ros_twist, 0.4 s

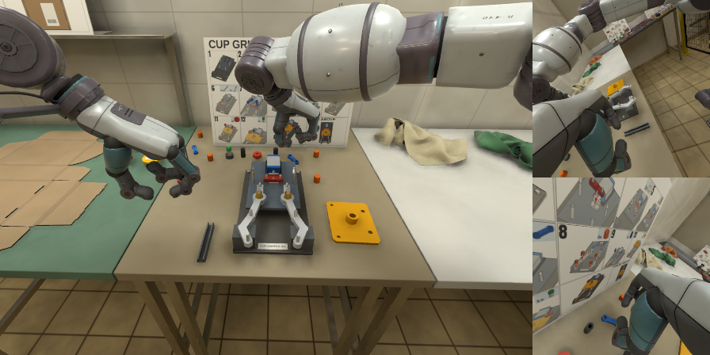R 872 -64 54, 5 3 -100, 40 -92 -1, 9, tips 24 37 133, 26 80 135, 9 54 93. L 583 187 113, 0 0 -100, -17 98 0, 12, tips 24 -36 133, 26 -81 135, 9 -55 93. Base. Camera 266 3 392, 80 2 -60, 2 -100 0

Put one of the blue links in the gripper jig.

right_twist: {linear: {x: 0.000, y: -0.001, z: -0.037}, angular: {x: 0.00, y: 0.00, z: 0.00}}
right_gripper: {position: 0.009}
right_thumb: {thumb_x: 0.000, thumb_y: 0.000, thumb_z: 0.000}
right_index: {index_x: 0.000, index_y: 0.000, index_z: 0.000}
right_middle: {middle_x: 0.000, middle_y: 0.000, middle_z: 0.000}
left_twist: {linear: {x: 0.000, y: 0.000, z: 0.000}, angular: {x: 0.00, y: 0.00, z: 0.00}}
left_gripper: {position: 0.012}
left_thumb: {thumb_x: 0.000, thumb_y: 0.000, thumb_z: 0.000}
left_index: {index_x: 0.000, index_y: 0.000, index_z: 0.000}
left_middle: {middle_x: 0.000, middle_y: 0.000, middle_z: 0.000}
cmd_vel: {linear: {x: 0.000, y: 0.000}, angular: {z: 0.000}}
